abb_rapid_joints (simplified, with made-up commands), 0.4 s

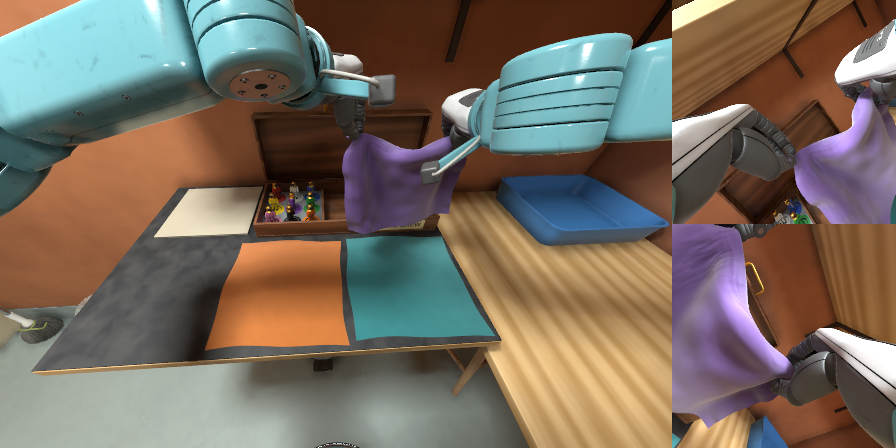R joints 141 46 -109 130 -130 91 -105, 539 -228 259, 43 -39 -81, 89 7 44, 0, tips 16 41 122, 21 55 125, 4 57 124. L joints 115 19 -74 109 50 -79 76, 538 -50 295, 38 -27 -89, -86 27 -44, 0, tips 15 -43 122, 21 -55 125, 5 -53 123. Torso joints 227. Base. Head -3 43. Camera 185 -4 426, 73 -4 -68, -5 -100 0
T_ROB_R: MoveAbsJ [141.1,45.7,-109.0,129.7,-129.6,90.9,-104.9], v10, fine, tool0;
T_ROB_R: g_MoveTo 0.0;
T_ROB_R: Set_thumb [16.2,40.9,122.2];
T_ROB_R: Set_index [21.1,55.1,124.6];
T_ROB_R: Set_middle [3.8,56.6,123.8];
T_ROB_L: MoveAbsJ [115.3,19.0,-74.4,109.2,50.4,-78.9,76.3], v10, fine, tool0;
T_ROB_L: g_MoveTo 0.0;
T_ROB_L: Set_thumb [15.1,-42.6,122.3];
T_ROB_L: Set_index [21.2,-55.3,124.6];
T_ROB_L: Set_middle [4.5,-52.8,123.3];
Set_torso [227.1];
Set_base [0.0,0.0,0.0];
Set_head [-2.9,43.0];

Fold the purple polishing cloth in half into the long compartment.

T_ROB_R: MoveAbsJ [137.5,42.2,-110.1,122.0,-134.7,87.0,-105.4], v150, fine, tool0;
T_ROB_R: g_MoveTo 0.2;
T_ROB_R: Set_thumb [16.9,49.1,118.8];
T_ROB_R: Set_index [20.0,46.9,121.3];
T_ROB_R: Set_middle [3.9,54.7,122.9];
T_ROB_L: MoveAbsJ [112.6,19.8,-75.1,102.8,47.2,-72.2,71.0], v150, fine, tool0;
T_ROB_L: g_MoveTo 0.2;
T_ROB_L: Set_thumb [16.1,-48.9,119.8];
T_ROB_L: Set_index [20.6,-48.0,121.8];
T_ROB_L: Set_middle [4.5,-53.0,123.5];
Set_base [0.0,0.1,0.0];
Set_head [-2.9,42.8];
